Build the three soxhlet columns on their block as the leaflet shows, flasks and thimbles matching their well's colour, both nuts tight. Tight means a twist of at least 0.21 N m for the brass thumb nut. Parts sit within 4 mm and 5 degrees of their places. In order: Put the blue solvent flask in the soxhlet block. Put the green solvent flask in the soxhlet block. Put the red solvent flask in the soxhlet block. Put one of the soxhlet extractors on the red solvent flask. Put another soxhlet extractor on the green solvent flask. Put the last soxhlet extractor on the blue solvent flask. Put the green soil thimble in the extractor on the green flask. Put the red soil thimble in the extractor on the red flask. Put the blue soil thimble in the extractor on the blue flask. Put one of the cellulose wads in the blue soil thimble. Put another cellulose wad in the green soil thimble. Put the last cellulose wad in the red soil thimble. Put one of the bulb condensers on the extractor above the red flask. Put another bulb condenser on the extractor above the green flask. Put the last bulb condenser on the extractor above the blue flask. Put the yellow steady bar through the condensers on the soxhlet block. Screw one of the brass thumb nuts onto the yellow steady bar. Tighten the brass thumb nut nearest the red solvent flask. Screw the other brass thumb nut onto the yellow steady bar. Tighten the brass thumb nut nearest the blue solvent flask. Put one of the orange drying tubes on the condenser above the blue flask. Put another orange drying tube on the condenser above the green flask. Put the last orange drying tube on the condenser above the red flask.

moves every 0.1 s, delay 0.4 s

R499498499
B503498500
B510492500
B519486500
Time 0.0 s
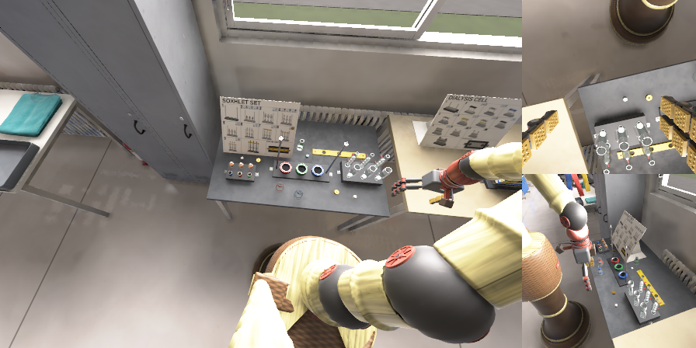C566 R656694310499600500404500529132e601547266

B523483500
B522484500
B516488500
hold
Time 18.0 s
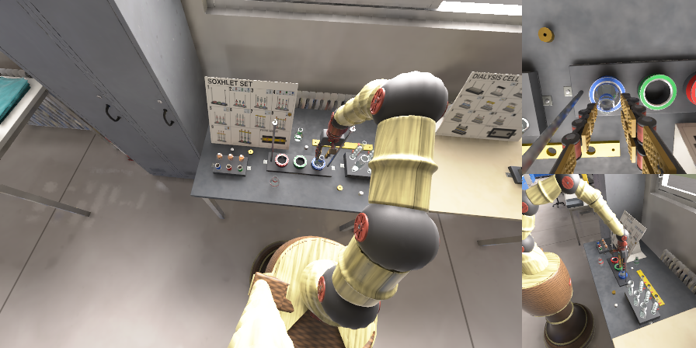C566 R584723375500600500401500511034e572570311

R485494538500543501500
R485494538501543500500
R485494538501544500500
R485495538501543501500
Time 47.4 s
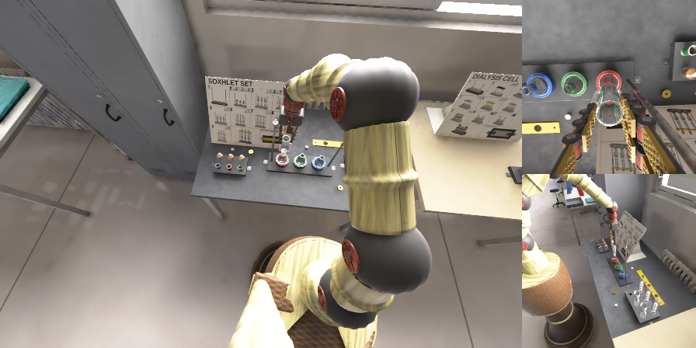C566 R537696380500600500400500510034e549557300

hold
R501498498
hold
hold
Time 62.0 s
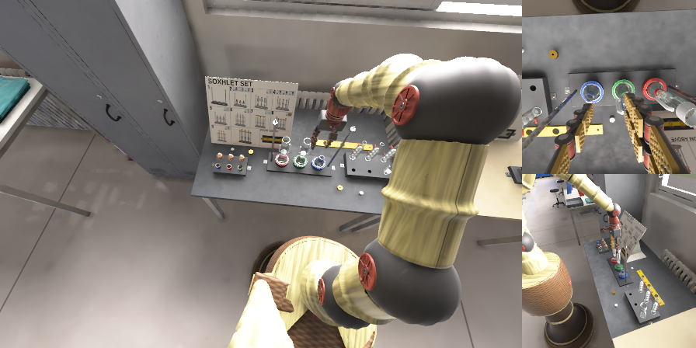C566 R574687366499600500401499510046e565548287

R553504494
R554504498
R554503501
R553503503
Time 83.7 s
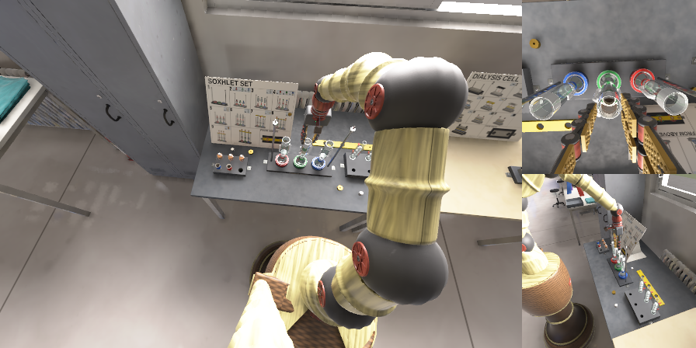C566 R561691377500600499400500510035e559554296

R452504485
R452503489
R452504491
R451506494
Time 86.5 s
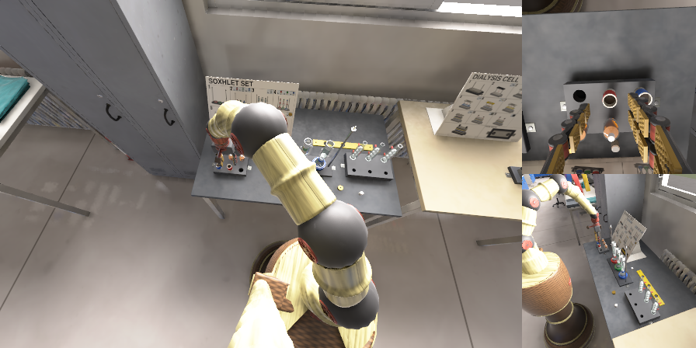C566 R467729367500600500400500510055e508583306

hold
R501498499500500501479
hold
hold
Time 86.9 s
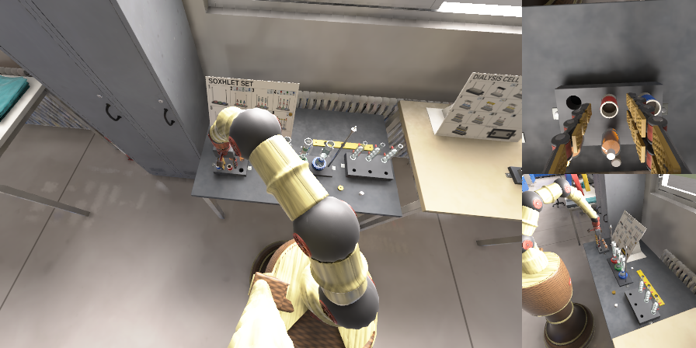C566 R467738366501600500400501510047e507589308

hold
hold
hold
hold
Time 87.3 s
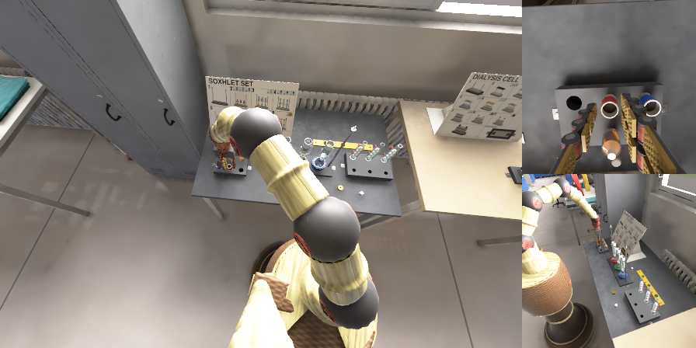C566 R467738367500600500400500510031e507589308

hold
hold
hold
R500497499
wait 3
R501486499
R503473499
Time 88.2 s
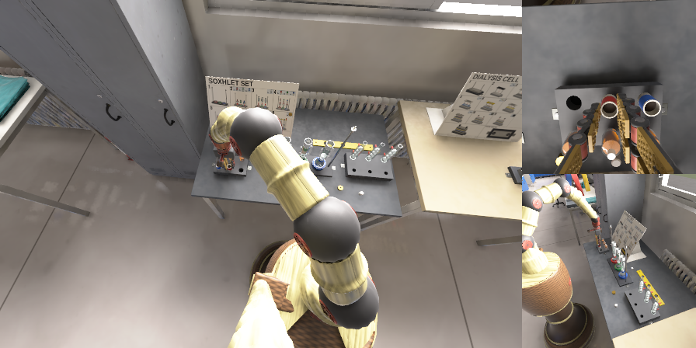C566 R467737367500600500400500510023e507589308

R510461499
R519457498
R529458498
R536462497
R539465494
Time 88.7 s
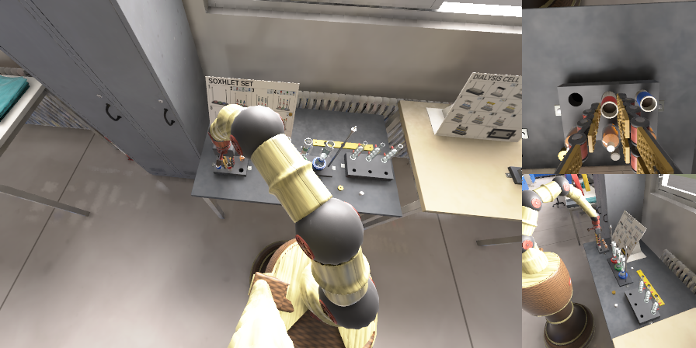C566 R467732366499600500400499510023e508585306

R538465492
R538465490
R538464489
R538464489
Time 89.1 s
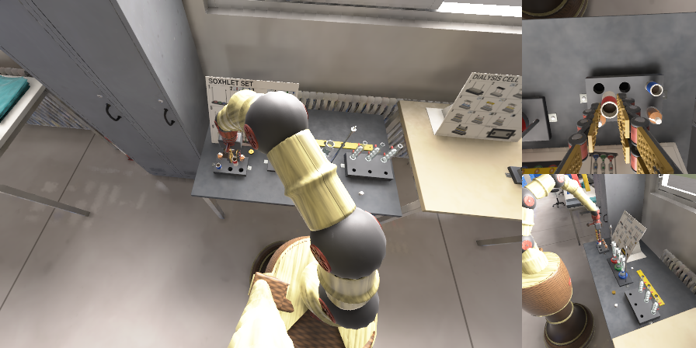C566 R478715366499600500401499510023e517571302

R539465490
R539465493
R539465495
R539464498
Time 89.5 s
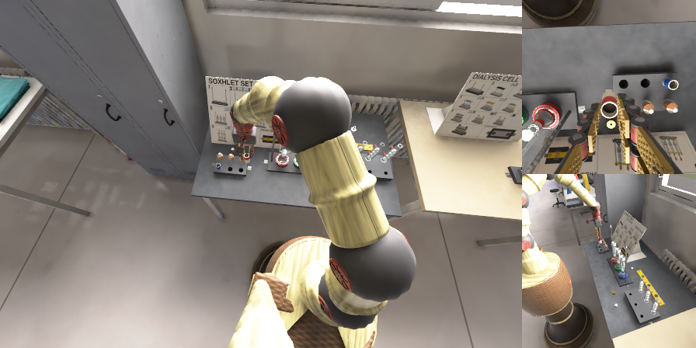C566 R494701363499600501401499510023e529558294

R539464502
R537464508
R536465513
R534468520
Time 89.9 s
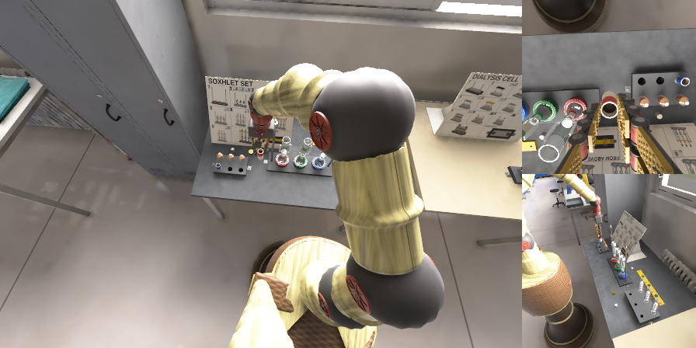C566 R510686360499600501401499510023e539548285

R532473526
R527487528
R521503527
R513519521
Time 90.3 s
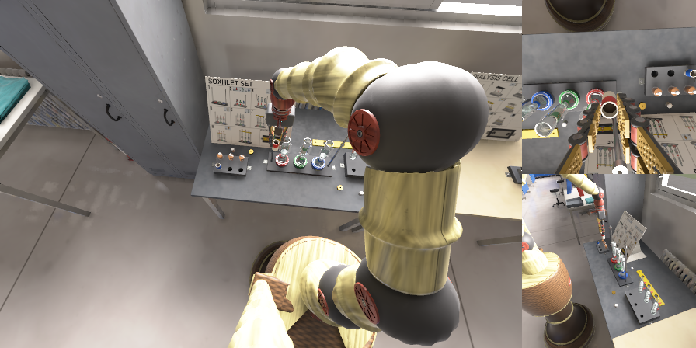C566 R525672364499600500400499510023e547543279

R506526515501500499500
R500524508
R496517502
R497509499
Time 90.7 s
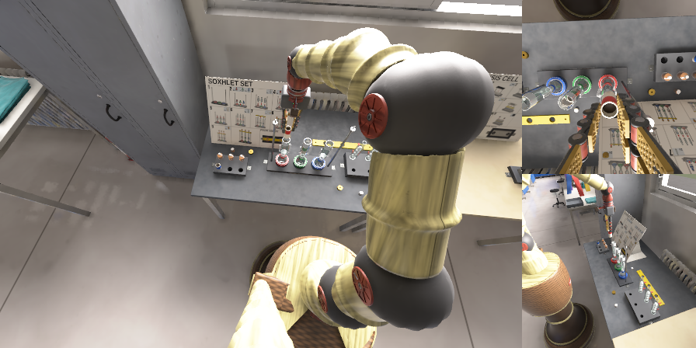C566 R536666375499600499400499510023e550545285

hold
hold
hold
R500505499
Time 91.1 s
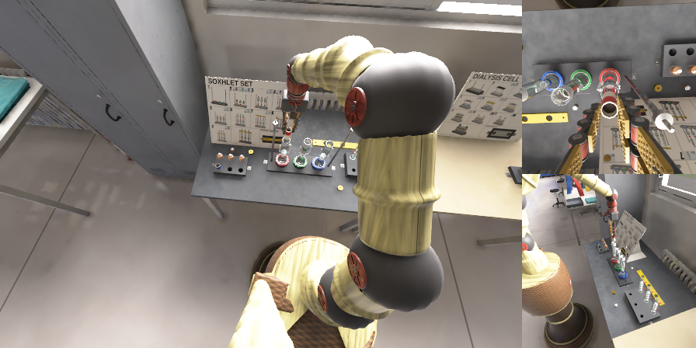C566 R537677380500600499400500510023e550550292

R500513498
R500517498
R501516498
R501515498
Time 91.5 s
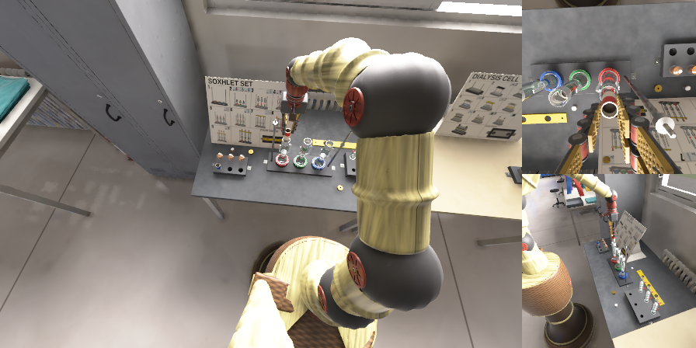C566 R537678380500600500400500510023e550550292

R501515498
R500513498
R500510498
R501505499
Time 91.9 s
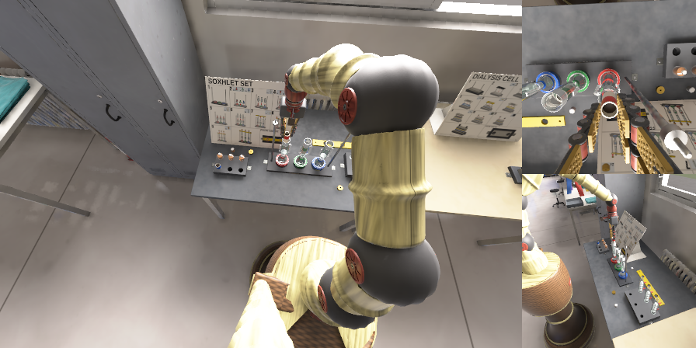C566 R537685380500600500400500510023e549553295

R501500499
hold
hold
R501498498500500500515
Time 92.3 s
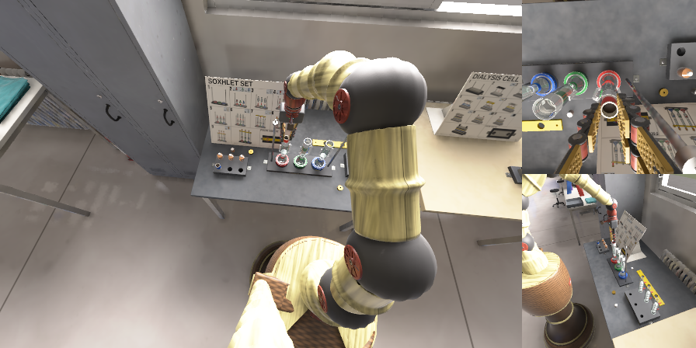C566 R537691379500600500400500510023e549556298

R501498498500500500512
hold
hold
hold
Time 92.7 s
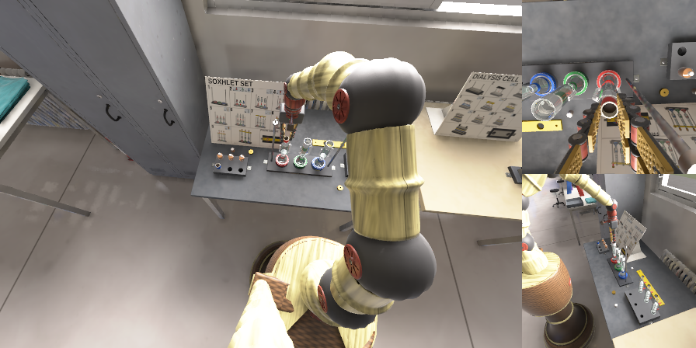C566 R537691380500600500400500510023e549556298

R500499499
hold
hold
hold
hold
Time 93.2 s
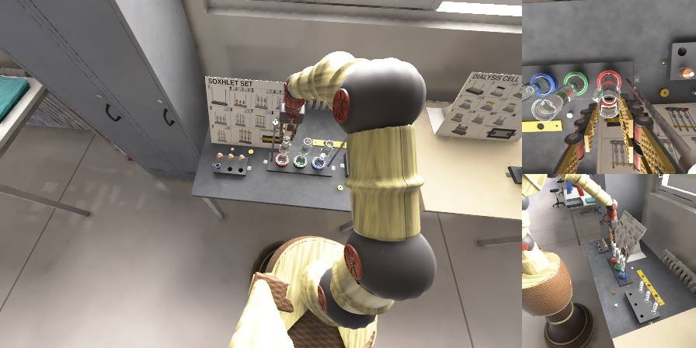C566 R537691379500600500400500510034e549556298

R503485498
R505470497500500500520
R505455495
R503449492
R499447491
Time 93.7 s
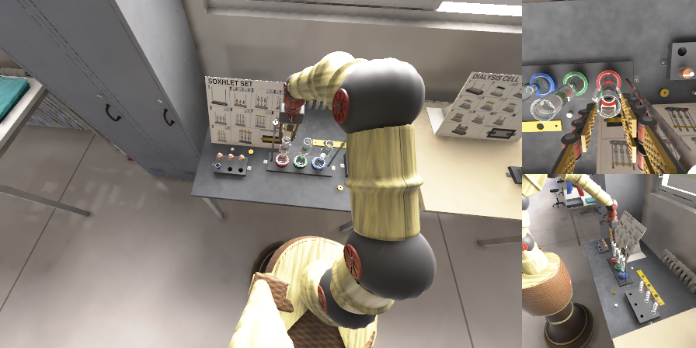C566 R537692380500600500400500510035e549556298

R494450488
R486463482
R478478476
R469499472
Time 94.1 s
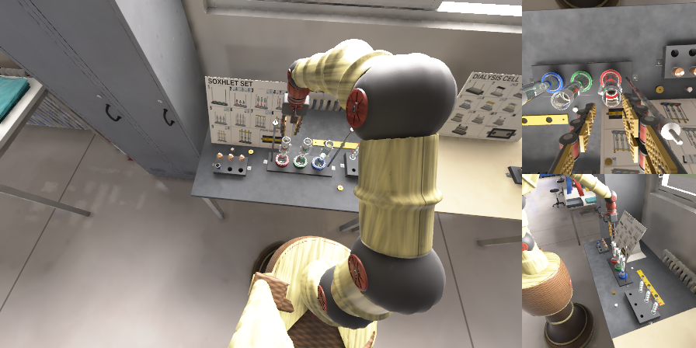C566 R538675378500600500400500510042e550548290

R463515472
R461526476
R460530483
R459532489
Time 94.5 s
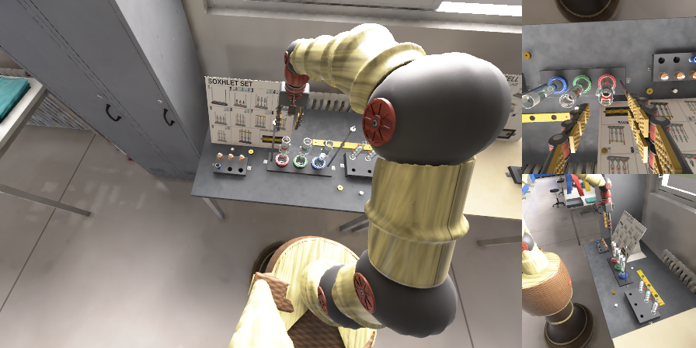C566 R532660371500600500400500510055e549541279

R459532494
R458532498
R458532502
R458532505
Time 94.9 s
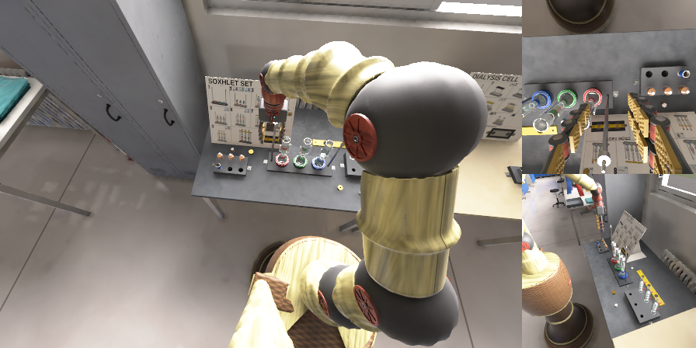C566 R516670362501600500401501510055e543543278

R458532508
R458532509
R459532509
R459532509
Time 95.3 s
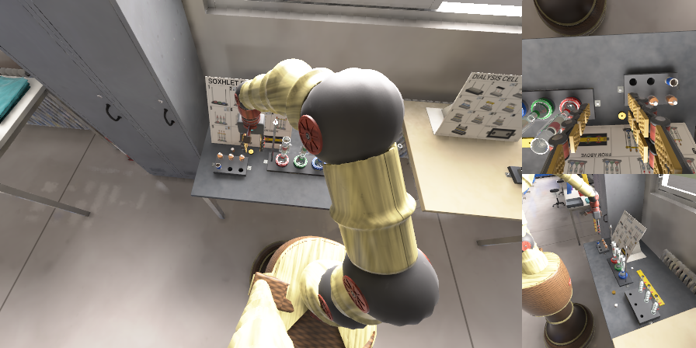C566 R498684361501600499401501510055e533550286

R459532508
R458532507
R458532505
R462532503
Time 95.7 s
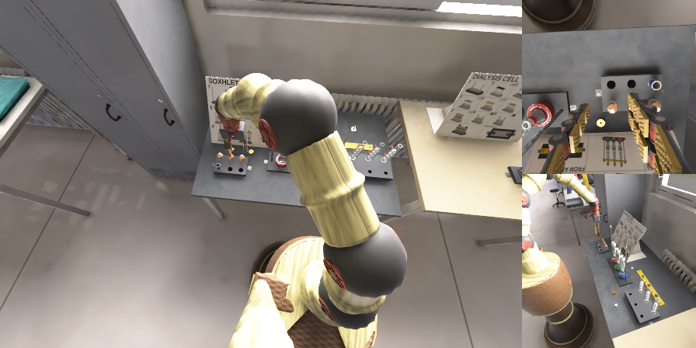C566 R480699365501600499401501510055e521562295

R468531500
R480527500
R491522500
R498512500
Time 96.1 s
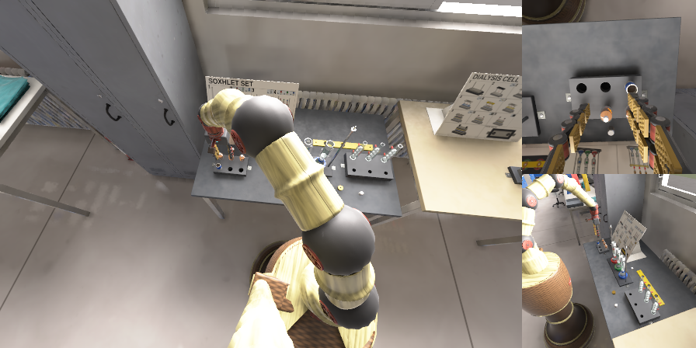C566 R462713368501600499401501510055e509576302

hold
hold
hold
R501510499500499501486
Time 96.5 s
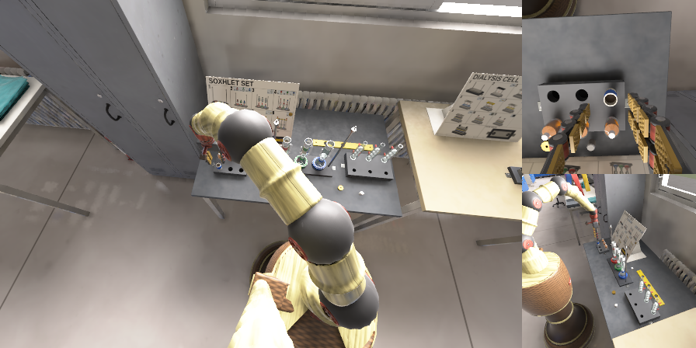C566 R452726368501600499401501510055e502587305

R501521500
R501524499500500500500
R500517500
R501509498
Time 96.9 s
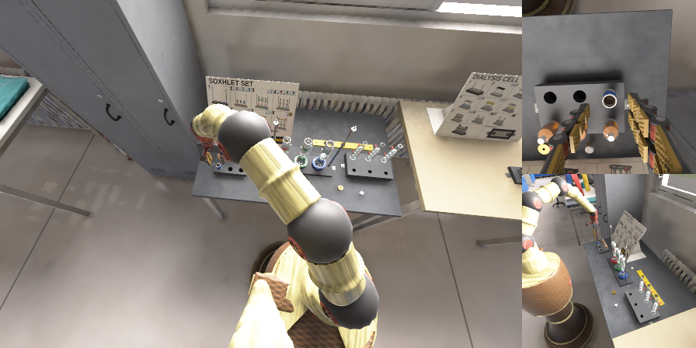C566 R452727368500600500400500510055e501588305

R501501498
hold
R501498499501500500479
hold
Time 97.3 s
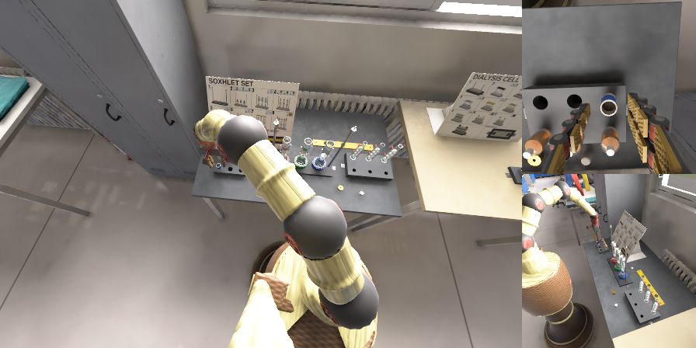C566 R452737368500600499400500509052e500594308

hold
hold
hold
hold
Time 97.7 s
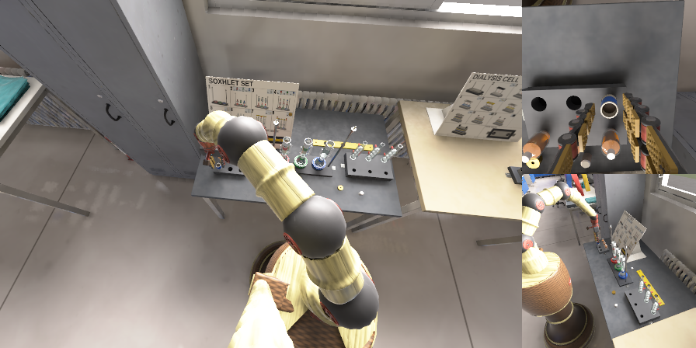C566 R452737368500600500400500509038e500595308

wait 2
R501485499
R503472499
R512462499
R524461498
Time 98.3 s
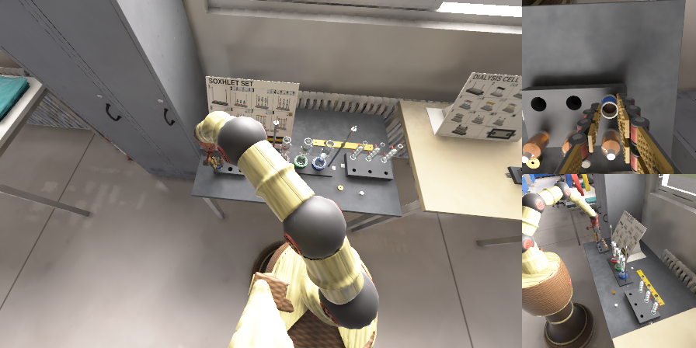C566 R452738368500600500400500509023e500595308

R536464499
R543470499
R546474498
R546474498
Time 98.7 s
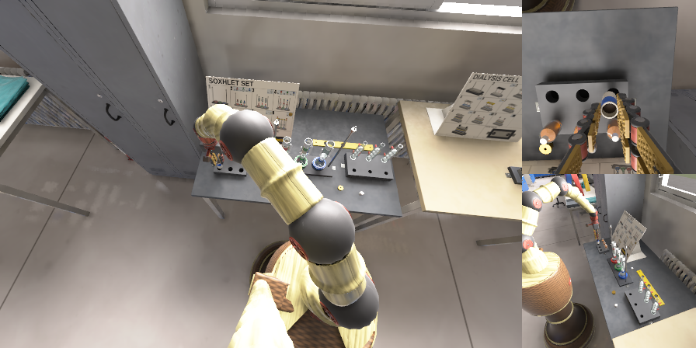C566 R456726368500600501400500509023e503587305

R546474496
R546473496
R546473496
R547473496
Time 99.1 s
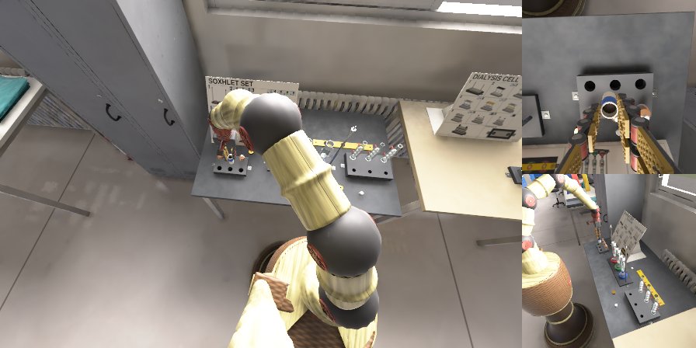C566 R473714368499600501400499509023e514574302

R547474495
R547474495
R547475496
R548476496
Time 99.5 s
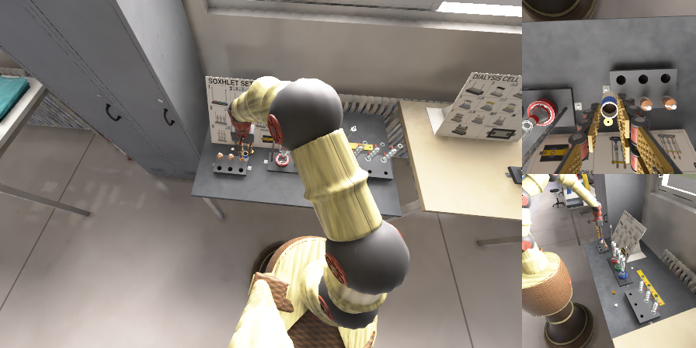C566 R492703367499600501400499509023e526563298

R549478496
R549479497
R549479499
R550479500
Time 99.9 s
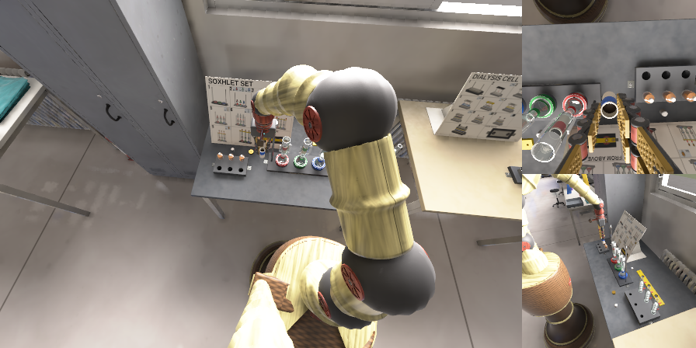C566 R512693365499600501400499509023e537554291

R550478501
R549479502
R549480503
R550481505
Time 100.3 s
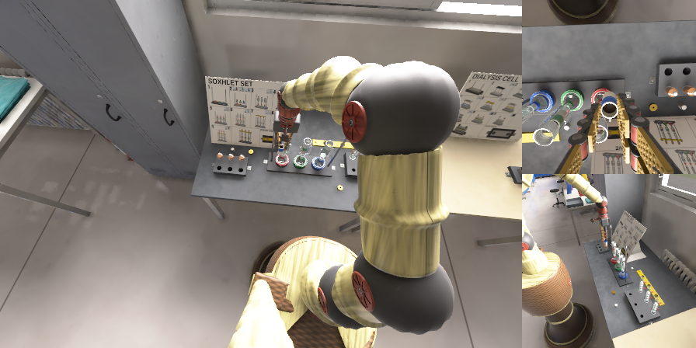C566 R533684365499600500400499509023e547548286

R551483508
R551486511
R550489513
R548492513
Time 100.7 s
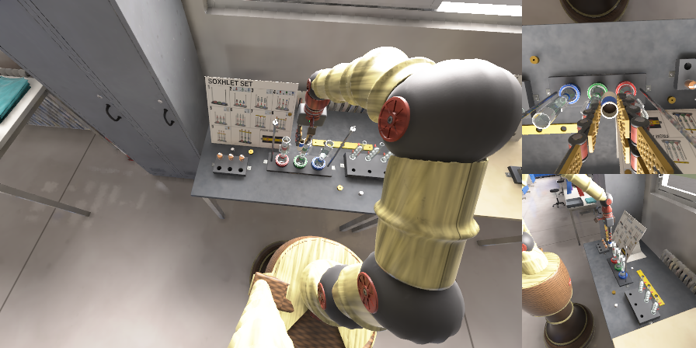C566 R553676366499600500400499509023e556544282

R540502511
R531512508500500499500
R520516504
R511514501
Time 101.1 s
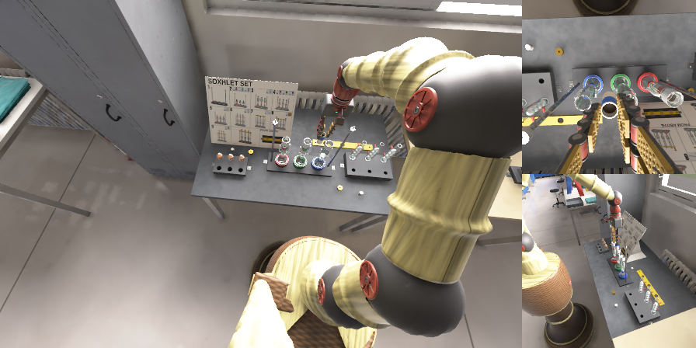C566 R574671371499600500400499509023e563544283

R504509498
R501502498
hold
hold
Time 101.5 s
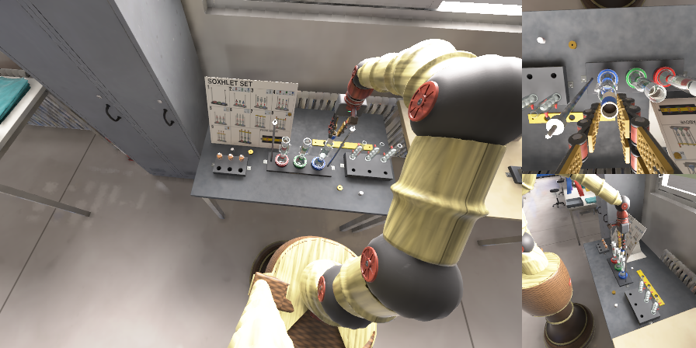C566 R585676375499600499400499509023e569548288

hold
hold
R501506498
R500513498
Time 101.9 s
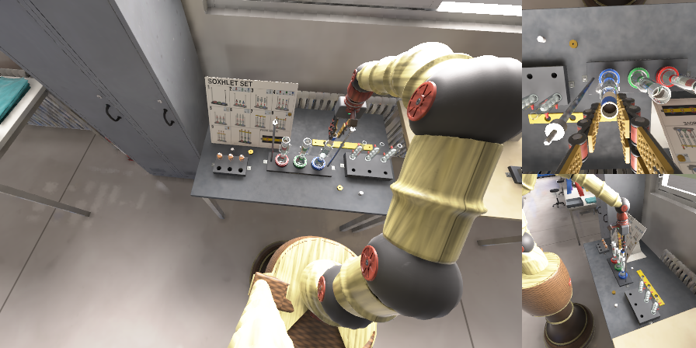C566 R586678375500600500400500509023e569549289

R500516498
R500515499
R501516499
R501515498
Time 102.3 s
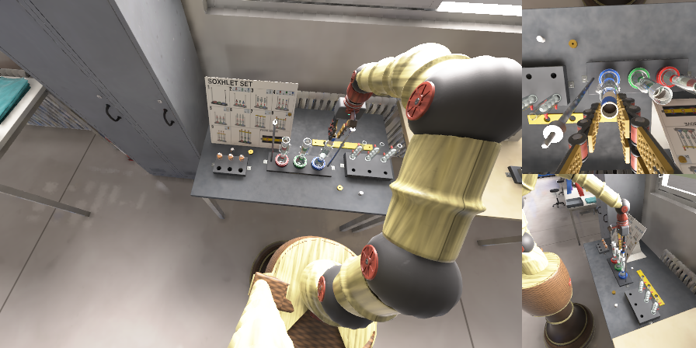C566 R586680375500600500400500509023e570549290

R500513498
R500510498
R500505498
hold
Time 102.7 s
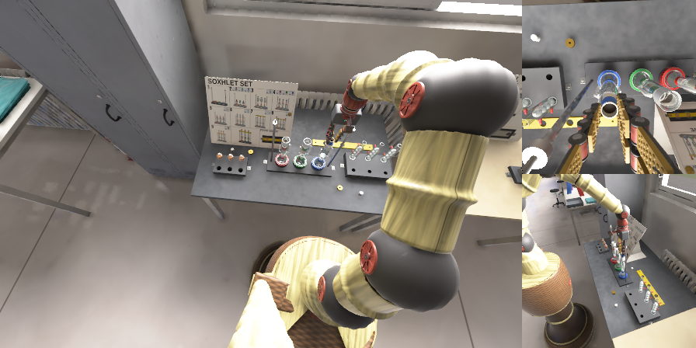C566 R586688374500600499400500509023e570552293

R501498499
hold
R501499499500500500515
R501499499500500500512
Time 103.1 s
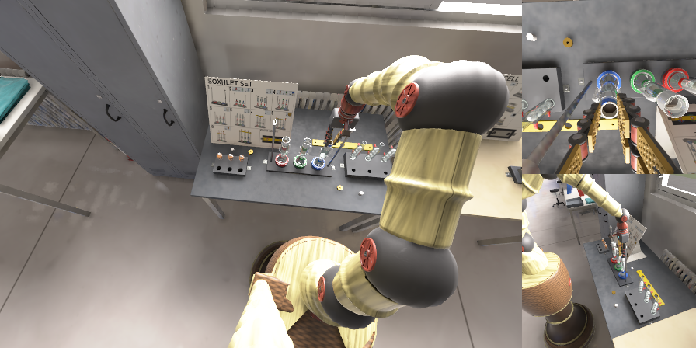C566 R586692374500600500400500509023e571554295

hold
hold
hold
hold
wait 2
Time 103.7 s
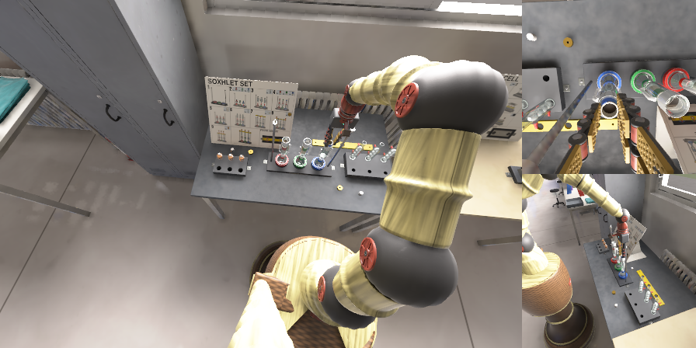C566 R586692374500600500400500509024e571555295

R498486497
R495476493500500500515
R495478481
R498491468
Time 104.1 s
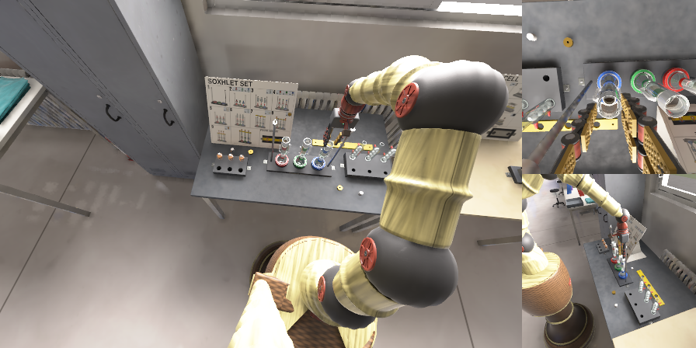C566 R586692374500600500400500509035e571555295

R506506459
R514517455
R522526458
R529530465
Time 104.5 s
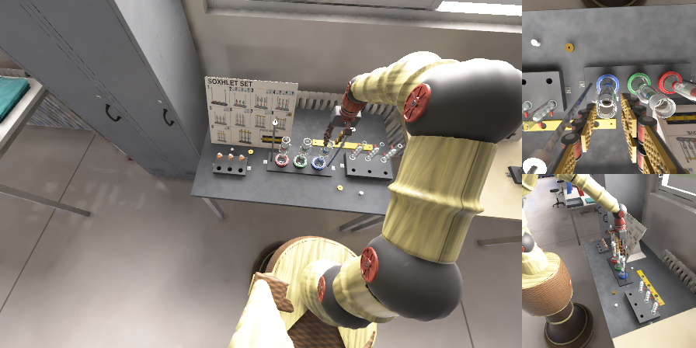C566 R584685369500600500400500509035e569550290

R535532473
R539531479
R541531484
R543531488
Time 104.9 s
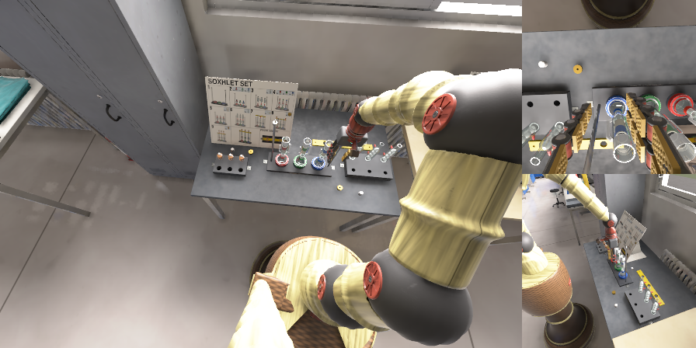C566 R591694352500600500400500509050e571548283

R544531491
R545531491
R544531490
R543531489
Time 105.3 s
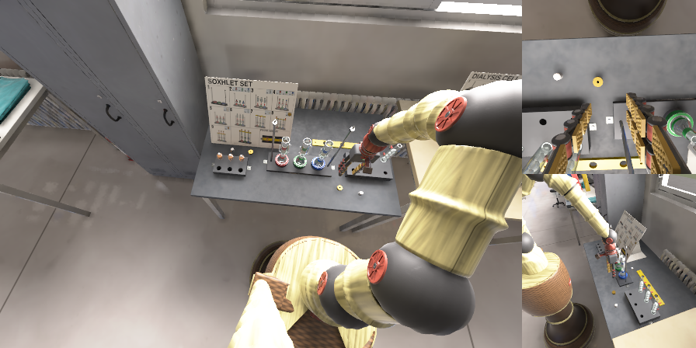C566 R607708344499600499400499510050e581554286

R538531488
R532531488
R520528491
R509523495
